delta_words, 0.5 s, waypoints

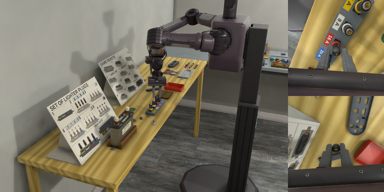R 72 755 2185, 0 100 0, 97 0 24, 17. L 85 784 1819, 0 100 0, -100 0 -6, 25. Base. Camera 1661, 0 40 92, 100 -1 0

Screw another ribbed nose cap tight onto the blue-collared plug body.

R right 0 tipaway 0 close 4 L left 1 ccw 67 B500500500
